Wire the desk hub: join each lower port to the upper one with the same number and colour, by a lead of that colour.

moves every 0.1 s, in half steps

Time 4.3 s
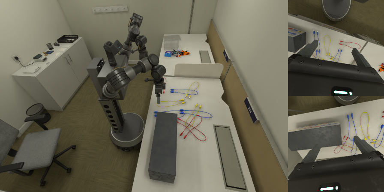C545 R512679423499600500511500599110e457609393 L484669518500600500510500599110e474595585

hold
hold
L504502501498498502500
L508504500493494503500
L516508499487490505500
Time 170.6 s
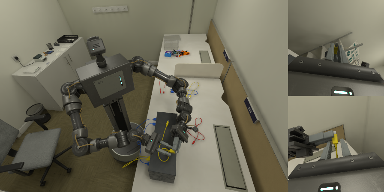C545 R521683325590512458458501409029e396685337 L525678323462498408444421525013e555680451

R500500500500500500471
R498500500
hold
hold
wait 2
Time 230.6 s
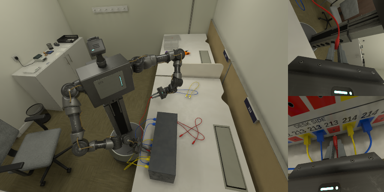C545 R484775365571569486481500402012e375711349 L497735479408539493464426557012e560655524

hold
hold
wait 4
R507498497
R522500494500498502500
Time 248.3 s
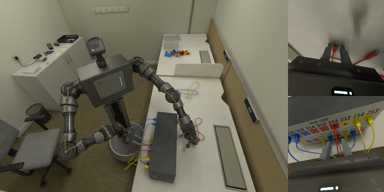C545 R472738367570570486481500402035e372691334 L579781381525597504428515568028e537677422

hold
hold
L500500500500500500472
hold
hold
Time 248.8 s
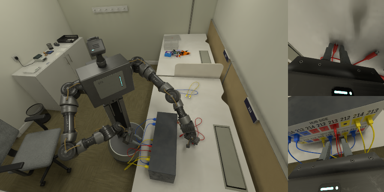C545 R472738367570570486481500402035e372691334 L579781381525597504428515568024e537677422

hold
hold
hold
L502486498502496502500
L507460495503488507500e487494485
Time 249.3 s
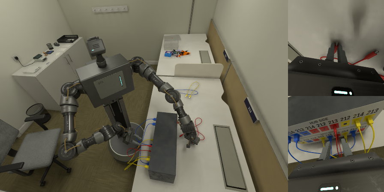C545 R472738367570570486481500402035e372691334 L579779381524597505427514567012e537677422

L510430492500482508500e506470491
L507408495496482509500e543434511
L508392500492482509500e567408539
L508382502485480511500
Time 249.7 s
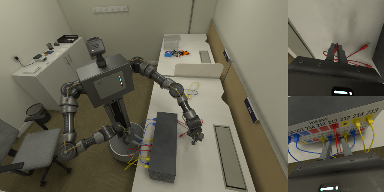C545 R472739367570570486481500402035e372691334 L581762379518598504419512557012e543666424

L507378506479478514500
L505374507474478515500
L501374513470482516500
L499374516468488516500
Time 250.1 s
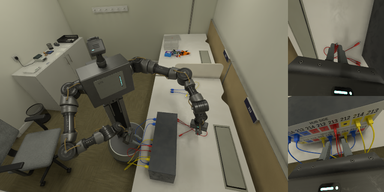C545 R472738367570570486481500402035e372691334 L582738381509599489411513544012e557650441

L495374522468494518500
L495374523467498520500
L495374525469500522500
L495374525468502524500
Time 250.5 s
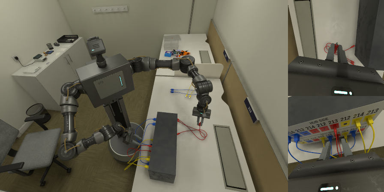C545 R472738367570570486481500402035e372691334 L581717385499596470409511540012e566640463

L495376525470504526500
L497378526472506527500
L500378527472502525500
L503380525473498523500
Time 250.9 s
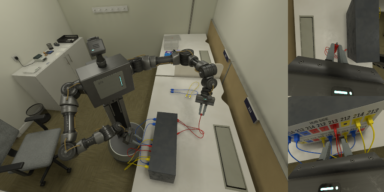C545 R472738367570570486481500402035e372691334 L581690390482585451408504540012e568635479

L503382523472492519500
L506382522472486517500
L506384522471482512500
L508386520471480510500
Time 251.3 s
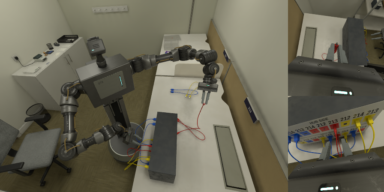C545 R472738367570570486481500402035e372691334 L582668395479572434405501531012e567633492

L508388520472482508500
L508388520471486510500e491490551
L506390520473490511500
L506390520473494513500
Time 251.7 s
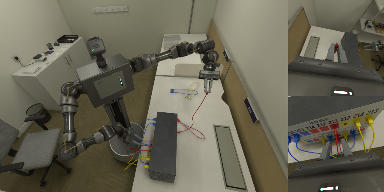C545 R472738367570570486481500402035e372691334 L583646399482557420402500522012e566631502

L506390518473498513500
L506390518473500511500
L506394518474498507500
L503394517475494503500
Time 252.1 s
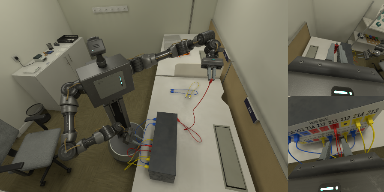C545 R472738367570570486481500402035e372691334 L585626402480541411402497521012e565630506

L499394516476492497500
L495394515477488491500
L491404512480486488500
L490422510483484484500
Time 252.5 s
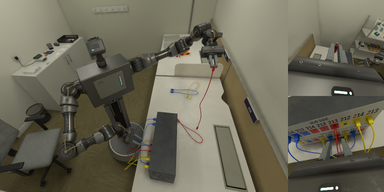C545 R472738367570570486481500402035e372691334 L584608405487530406401504514012e564628509

L490446508489488485500
hold
L498494502498498498500
hold
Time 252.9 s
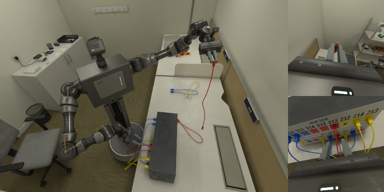C545 R472738367570570486481500402035e372691334 L583602406495526404401511508012e563627510

hold
hold
hold
hold
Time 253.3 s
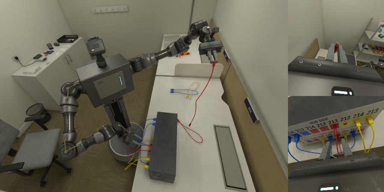C545 R472738367570570486481500402035e372691334 L583602406495526404401511508012e563628511

hold
hold
hold
hold
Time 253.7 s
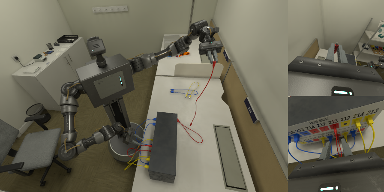C545 R472738367570570486481500402035e372691334 L583602406495526404401511508012e563628511

hold
hold
hold
hold
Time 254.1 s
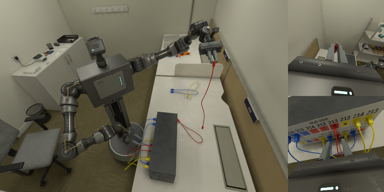C545 R472738367570570486481500402035e372691334 L583602406495526404401511508012e563628511

hold
hold
hold
R500500500500500500491 L477496495499506504500
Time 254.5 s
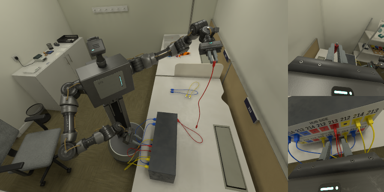C545 R472738367570570486481500402035e372691334 L583602406495526404401511508012e563628511

L451494492496512507500
L418490483496514509500e498504508
L392488477496514509500
L371484473498514512500
